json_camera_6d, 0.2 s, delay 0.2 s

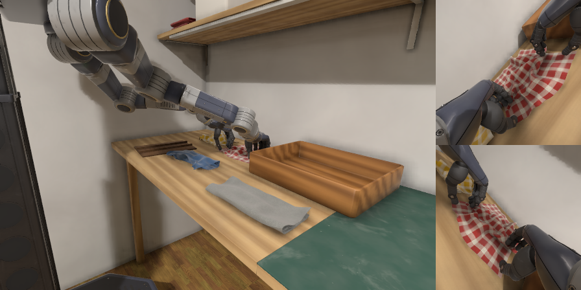R 145 43 929, 12 86 49, 46 -49 74, 39, tips 16 25 123, 21 76 125, 4 80 125, -13 78 122, -27 80 109. L 32 7 1075, 10 95 30, -95 18 -26, 28, tips 15 -25 125, 21 -68 126, 4 -68 125, -13 -69 122, -28 -79 110. Base. Camera 1070, 1 -96 -27
{"right": {"position": [0.145, 0.043, 0.929], "rotation": [-0.878, -0.136, 0.458, 0.462, -0.489, 0.740], "gripper": 0.039, "thumb": [0.016, 0.025, 0.123], "index": [0.021, 0.076, 0.125], "middle": [0.004, 0.080, 0.125], "ring": [-0.013, 0.078, 0.122], "little": [-0.027, 0.080, 0.109]}, "left": {"position": [0.032, 0.007, 1.075], "rotation": [0.300, 0.255, -0.919, -0.949, 0.178, -0.260], "gripper": 0.028, "thumb": [0.015, -0.025, 0.125], "index": [0.021, -0.068, 0.126], "middle": [0.004, -0.068, 0.125], "ring": [-0.013, -0.069, 0.122], "little": [-0.028, -0.079, 0.110]}, "base": [0.000, 0.000, 0.000]}

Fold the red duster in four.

{"right": {"position": [0.144, 0.047, 0.930], "rotation": [-0.879, -0.136, 0.457, 0.474, -0.359, 0.804], "gripper": 0.045, "thumb": [0.015, 0.016, 0.124], "index": [0.021, 0.077, 0.125], "middle": [0.004, 0.077, 0.125], "ring": [-0.013, 0.078, 0.121], "little": [-0.028, 0.079, 0.109]}, "left": {"position": [0.037, 0.007, 1.077], "rotation": [0.300, 0.257, -0.918, -0.952, 0.146, -0.270], "gripper": 0.041, "thumb": [0.015, -0.018, 0.125], "index": [0.021, -0.074, 0.126], "middle": [0.004, -0.075, 0.125], "ring": [-0.013, -0.074, 0.122], "little": [-0.028, -0.077, 0.109]}, "base": [0.000, 0.000, 0.000]}
